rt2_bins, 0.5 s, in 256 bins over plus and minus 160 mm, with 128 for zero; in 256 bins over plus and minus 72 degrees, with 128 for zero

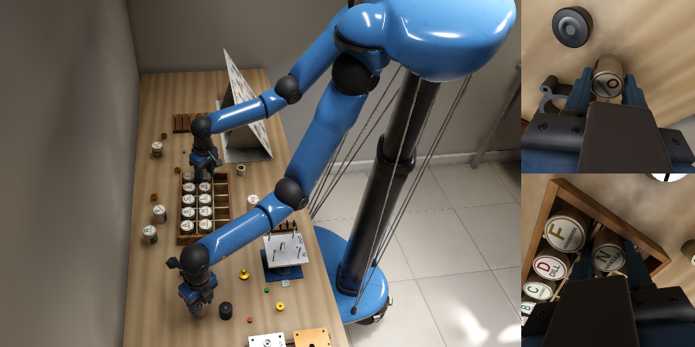R 515 126 901, 0 0 -100, -45 -89 0, 42. L 370 602 892, 0 0 -100, 52 85 0, 42. Base. Camera 119 1154 2017, 13 -69 -71, -97 -23 5

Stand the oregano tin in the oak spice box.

0 128 128 128 128 128 128 94 129 114 181 128 128 118 165 128 128 128
